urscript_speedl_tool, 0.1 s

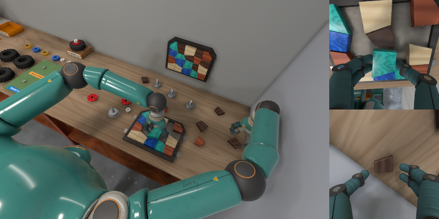R 407 664 321, 3 100 0, -37 1 93, 63, tips 0 -40 146, 12 39 147, -12 40 147. L 6 677 343, 1 100 -1, 86 -1 -52, 43, tips 0 30 145, 12 -29 146, -12 -30 147. Base. Camera 1610, 6 81 58, 100 -7 0

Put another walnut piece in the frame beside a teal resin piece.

speedl(in_tool([-0.003, 0.002, 0.029, 0.00, 0.00, 0.00]), a=5) # right
rq_move(127) # right
set_thumb([0.000, 0.000, 0.000]) # right
set_index([0.000, 0.000, 0.000]) # right
set_middle([0.000, 0.000, 0.000]) # right
speedl(in_tool([0.000, 0.000, 0.000, 0.00, 0.00, 0.00]), a=5) # left
rq_move(199) # left
set_thumb([0.000, 0.000, 0.000]) # left
set_index([0.000, 0.000, 0.000]) # left
set_middle([0.000, 0.000, 0.000]) # left
set_base([0.000, 0.000, 0.00])
